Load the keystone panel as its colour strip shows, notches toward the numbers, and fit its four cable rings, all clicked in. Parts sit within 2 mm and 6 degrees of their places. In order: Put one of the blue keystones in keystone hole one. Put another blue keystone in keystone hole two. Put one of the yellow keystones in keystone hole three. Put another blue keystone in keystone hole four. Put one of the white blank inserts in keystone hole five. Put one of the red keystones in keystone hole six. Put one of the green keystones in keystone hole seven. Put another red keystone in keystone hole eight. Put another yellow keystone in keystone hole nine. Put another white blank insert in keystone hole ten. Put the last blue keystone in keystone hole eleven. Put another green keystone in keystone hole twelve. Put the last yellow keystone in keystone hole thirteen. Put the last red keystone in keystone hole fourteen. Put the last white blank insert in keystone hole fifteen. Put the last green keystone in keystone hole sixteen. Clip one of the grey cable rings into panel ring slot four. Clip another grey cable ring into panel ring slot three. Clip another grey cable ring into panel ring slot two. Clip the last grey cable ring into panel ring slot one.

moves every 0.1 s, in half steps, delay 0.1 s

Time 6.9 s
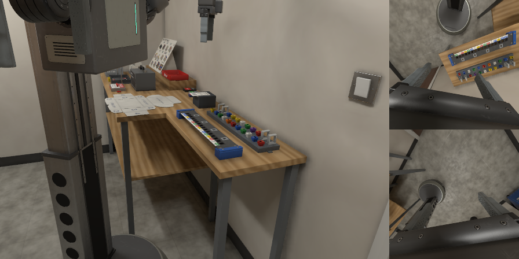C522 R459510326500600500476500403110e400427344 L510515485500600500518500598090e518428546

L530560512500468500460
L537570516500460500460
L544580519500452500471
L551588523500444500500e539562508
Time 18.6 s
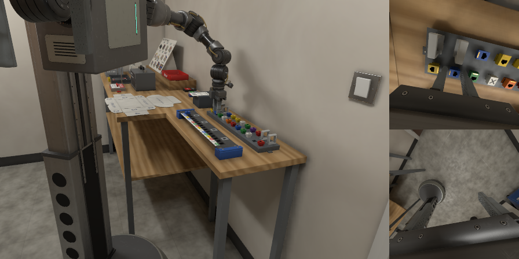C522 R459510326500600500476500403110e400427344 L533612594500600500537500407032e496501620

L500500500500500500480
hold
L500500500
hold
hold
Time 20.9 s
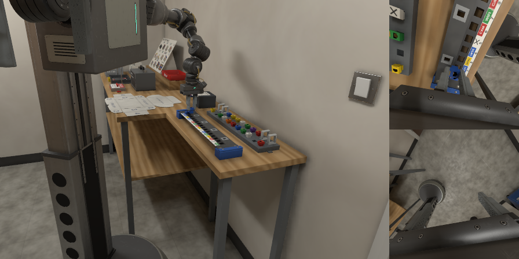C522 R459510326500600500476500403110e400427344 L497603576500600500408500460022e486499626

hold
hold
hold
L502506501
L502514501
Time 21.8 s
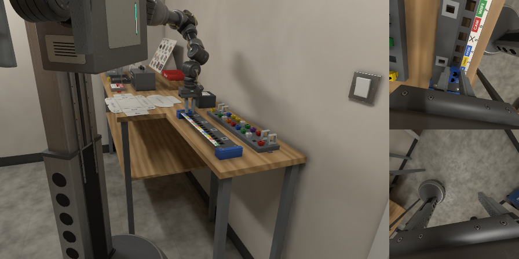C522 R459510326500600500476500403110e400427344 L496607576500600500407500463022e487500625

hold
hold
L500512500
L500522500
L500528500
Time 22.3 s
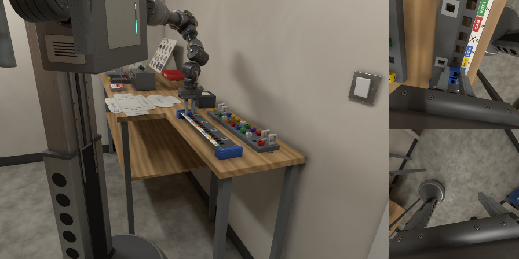C522 R459510326500600500476500403110e400427344 L496610576500600500407500463022e488502625

L500524500
L500512500
L500500500
L500498500
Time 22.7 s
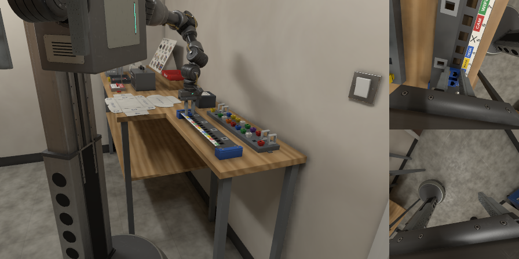C522 R459511326500600500476500403110e400427344 L496610576500600500407500463022e488502625

hold
hold
hold
L501500498500500500510
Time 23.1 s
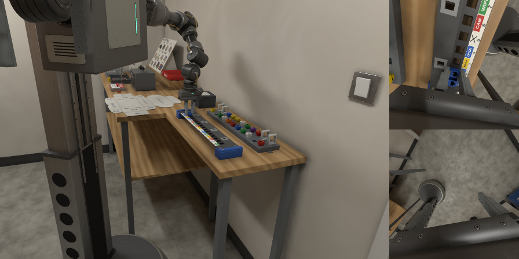C522 R459510326500600500476500403110e400427344 L496610576500600500407500463022e488502625

hold
L501498498
L500494500
L500480500
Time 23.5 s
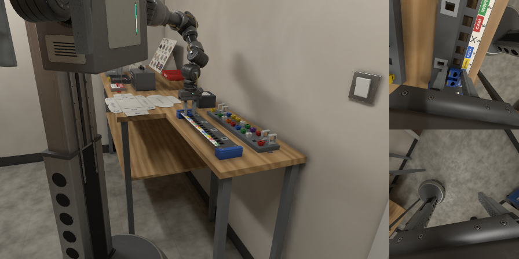C522 R459510326500600500476500403110e400427344 L496610576500600500407500463032e488502625

L499468502500498500500
L507470508500486500500
L520478519500470500500
L540490536500446500500
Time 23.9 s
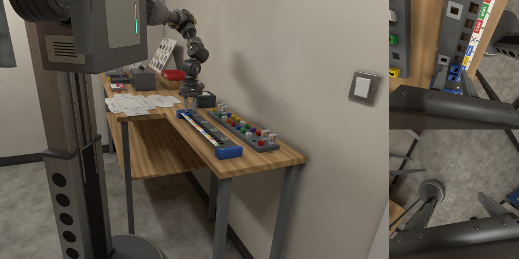C522 R459510326500600500476500403110e400427344 L498604578500600500411500454032e485499627

L556498550500426500500
L565500559500410500500
L567500562500406500500
L569502563500402500500e504492500
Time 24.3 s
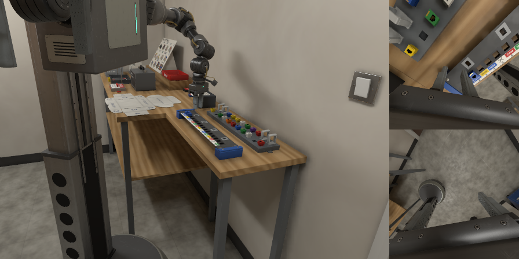C522 R459510326500600500476500403110e400427344 L511603589500600500453500412032e482497628

L568504560500404500500e511492496
L569508559500406500500
L561514557502414501500
L548516544503434499500
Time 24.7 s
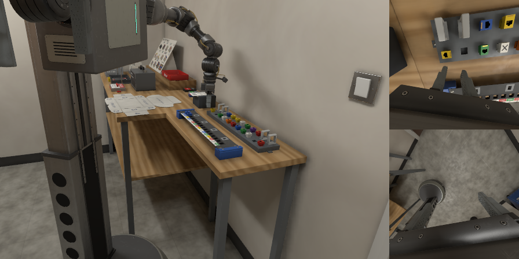C522 R459510326500600500476500403110e400427344 L524605602499600499518499402032e485496627

L531512528501458498500
L514506512501480498500
hold
hold
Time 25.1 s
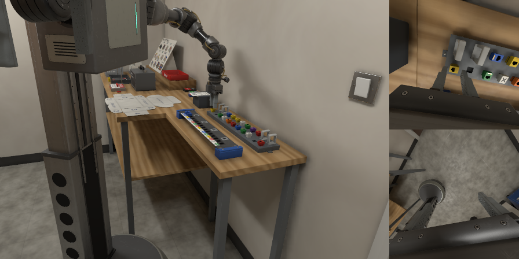C522 R459510327500600500476500403110e400427344 L529607605500600500537500407032e487497626

hold
L499514502
L499526502
L500528500
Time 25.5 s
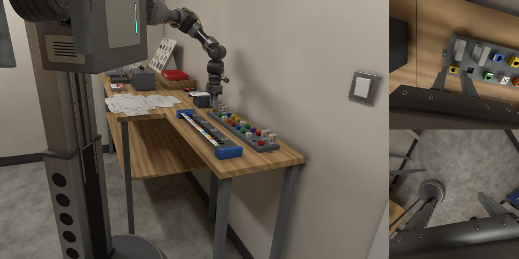C522 R459510326500600500476500403110e400427344 L528610605500600500537500407032e488498625

L500518500
L498510499
hold
hold
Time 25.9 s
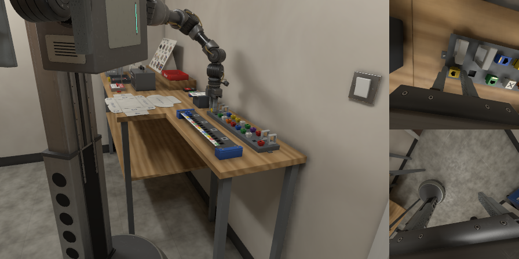C522 R459510326500600500476500403110e400427344 L528612605500600500537500407032e489499624

L500498500500500500480
hold
L502500501
hold
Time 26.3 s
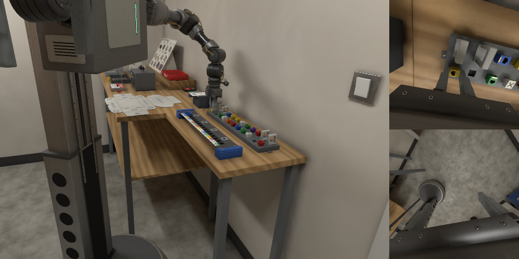C522 R459510326500600500476500403110e400427344 L528612605500600500537500407022e489499624

hold
hold
L500474500
L499450497500498500500
L492446489500486500500
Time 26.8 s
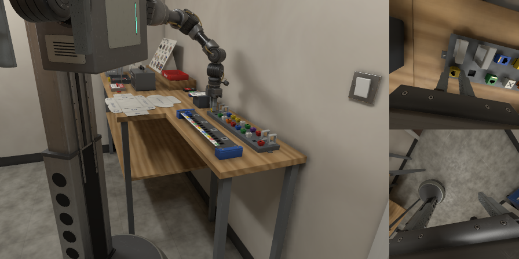C522 R459510326500600500476500403110e400427344 L529609605500600500537500407022e487497626

L479456479500470500500
L463472457499446502500
L450486439499424502500
L440496428500412500500
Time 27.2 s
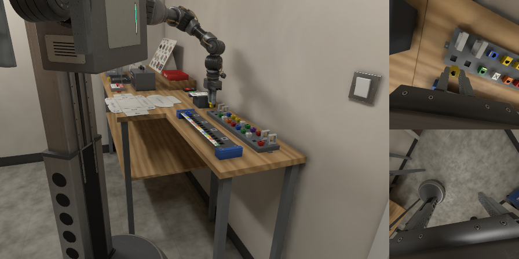C522 R459510326500600500476500403110e400427344 L523601599500600500561500421022e483495628

L436500426500406500500
L434500425499402502500
L435500423499402502500e526508488
L439502425500404500500e537508483
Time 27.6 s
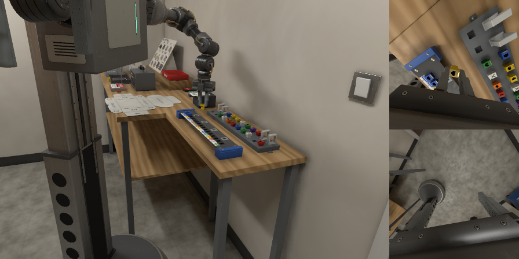C522 R459510326500600500476500403110e400427344 L510600584500600500597500477022e485497627

L444504432500412500500
L457508447499432502500
L471510468499456502500
L486512484498478499500
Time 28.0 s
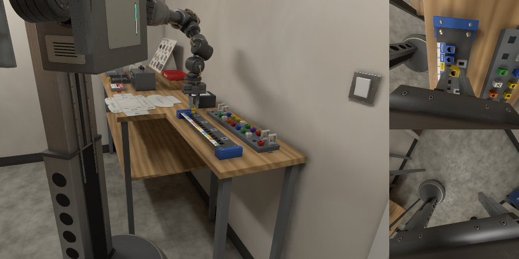C522 R459510326500600500476500403110e400427344 L500602571500600500595500531022e492500622

L496512496498492499500
L499512502
L500514500
L500518500
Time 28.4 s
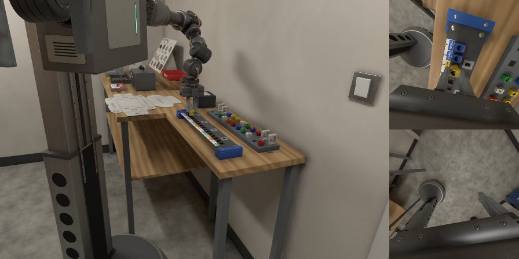C522 R459510327500600500476500403110e400427344 L499604570500600499593500537022e493502622

L500520500
hold
L500504500
hold
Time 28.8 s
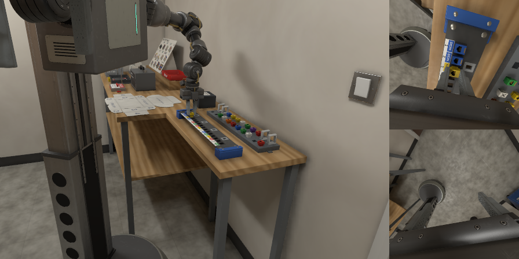C522 R459510326500600500476500403110e400427344 L499607570500600500593500537022e493503622

hold
L500512500
L500522500
L500528500
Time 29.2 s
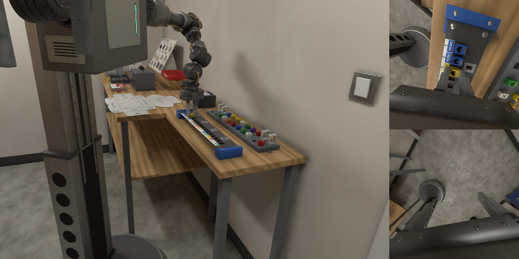C522 R459510326500600500476500403110e400427344 L499610570500600500593500537022e494504621

L500524500
L498512499500500500500
L498502499
L498498499
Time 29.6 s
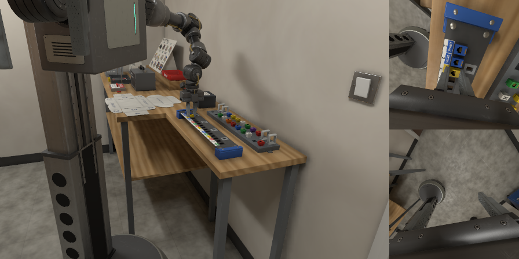C522 R459511326500600500476500403110e400427344 L499610570500600500593500537022e494504621

hold
hold
hold
L498500499499500502510
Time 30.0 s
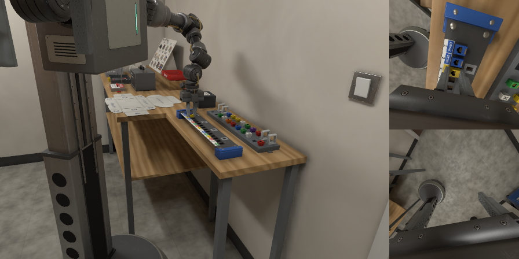C522 R459510326500600500476500403110e400427344 L499610570501600500593499537022e494504621

hold
L498498499
L498494499
L500480500500500500500
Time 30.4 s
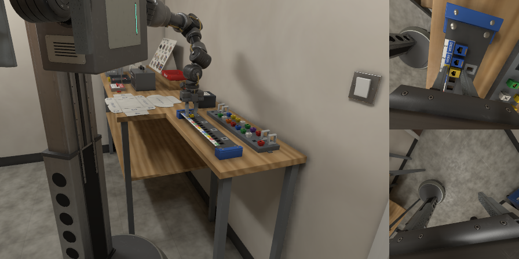C522 R459510326500600500476500403110e400427344 L498609570500600500593500537032e494504621

L504468502500498500500
L514468507500488500500
L532478511500472500500
L560490523500446500500
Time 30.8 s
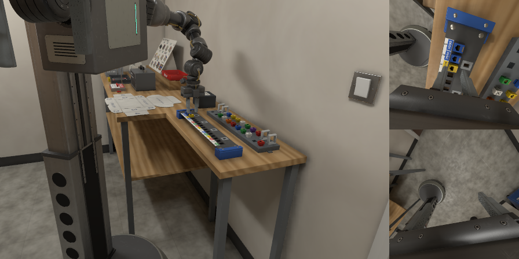C522 R459510326500600500476500403110e400427344 L501603571500600500589500545032e492501623

L587498532502424501500
L602500537502410501500e521488488
L608500538500404500500
L608502540500404500500
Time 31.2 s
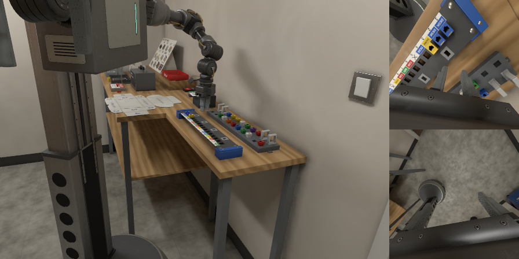C522 R459510326500600500476500403110e400427344 L521603578500600500547500588032e495499621

L606504539500404500500
L604510538501406498500
L598514537501414498500
L573516527501434498500
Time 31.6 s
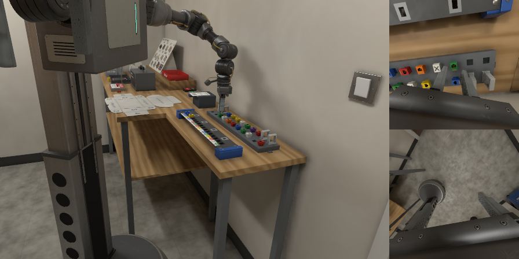C522 R459510326500600500476500403110e400427344 L542605586500600499482501598032e502501616

L547514517500456500500e527506478
L522508509500480500500
L507500504501494498500
hold
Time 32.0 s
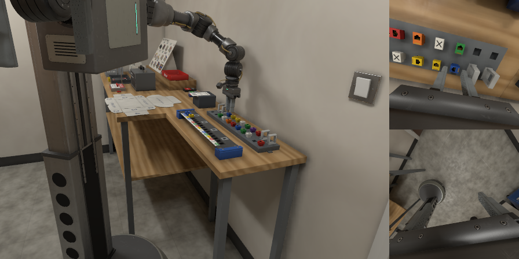C522 R459510326500600500476500403110e400427344 L549607589500600499463501593032e506502613

hold
L500514500
L500528500
L500528500
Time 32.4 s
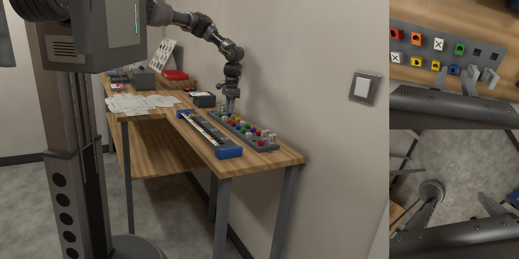C522 R459510326500600500476500403110e400427344 L549610589500600500463500593032e506503612

L500518500
L499510502
hold
hold
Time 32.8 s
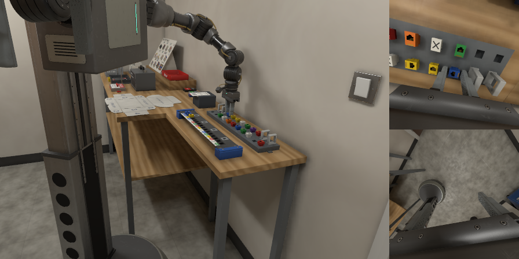C522 R459510326500600500476500403110e400427344 L549612589500600500463500593032e507504611

L501498498500500500480
hold
L500500500
hold
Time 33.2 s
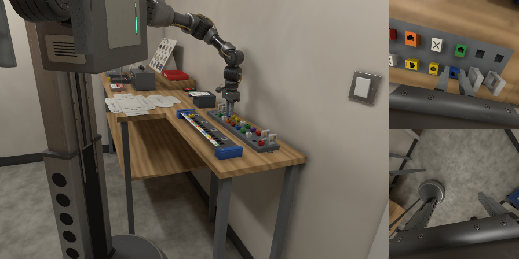C522 R459510326500600500476500403110e400427344 L549612589500600500463500593022e507504611

hold
hold
L500474500
L498452499500502500500
L486448493500512500500
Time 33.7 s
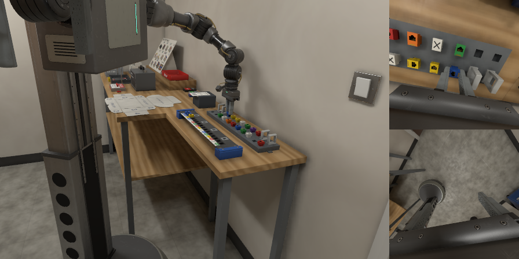C522 R459510326500600500476500403110e400427344 L549607589500600500463501593022e505502613

L468460484502528501500
L443478472502554501500
L420490458500576500500
L403500452499590502500
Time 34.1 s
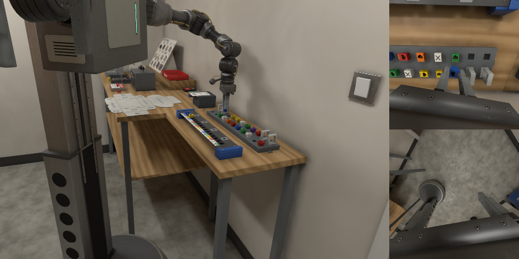C522 R459510326500600500476500403110e400427344 L538602583500600500498500600022e500499617

L398500450499594502500e480498514
L396500449499596502500e487500509
L399500448499596502500e496502503
L402504450499592502500
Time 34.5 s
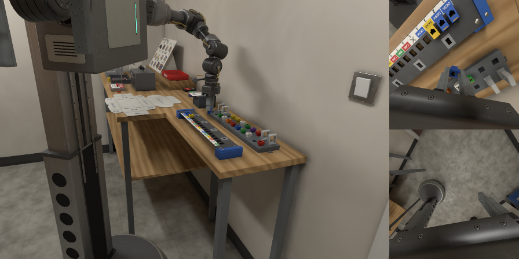C522 R459510326500600500476500403110e400427344 L517602572500600500562500578022e497499620

L409506450500586500500
L429508463500566500500
L453508477499544502500
L478510491499520502500
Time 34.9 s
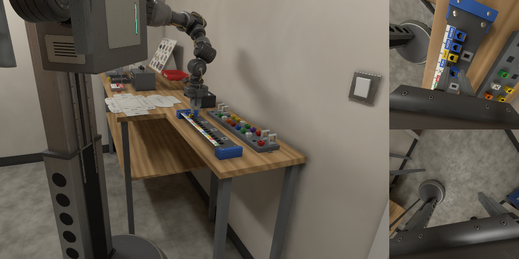C522 R459510326500600500476500403110e400427344 L502603564500600500592500539022e499503617

L492514498
L500518500
L502520501
L500514500
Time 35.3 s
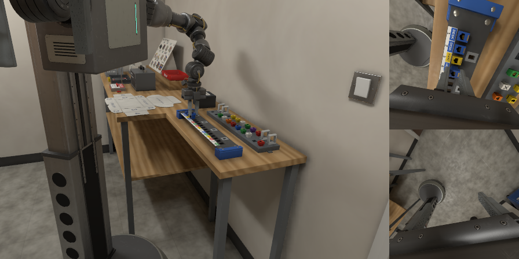C522 R459510326500600500476500403110e400427344 L501607564500600500593500537022e500505617

hold
hold
hold
L500510500
L500522500
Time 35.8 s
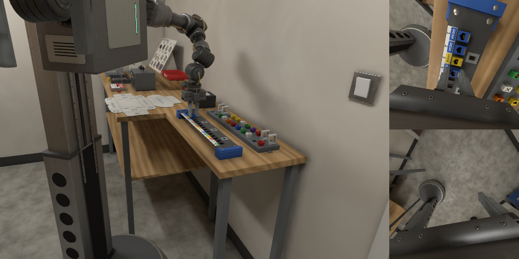C522 R459510326500600500476500403110e400427344 L501607564500600500593500537022e500506617

L500528500
L500524500
L498512499
L498500499
